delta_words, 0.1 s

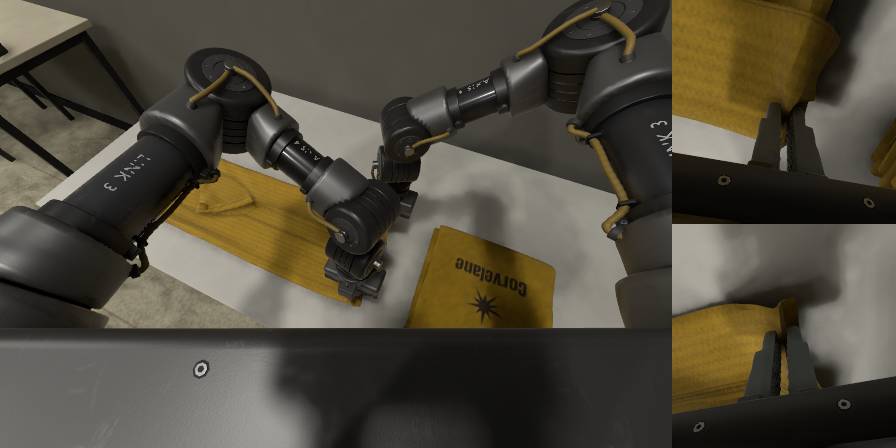R 129 585 346, 5 100 -2, 90 -6 -42, 8. L 41 585 166, 5 100 -2, 90 -6 -42, 7. Base. Head 0 60. Camera 632, 0 87 50, 100 0 0

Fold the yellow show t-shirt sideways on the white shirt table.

R right 8 up 25 near 4 tipnear 2 tipright 2 open 1 L right 9 up 26 near 4 tipnear 2 tipright 2 close 3 B500500500
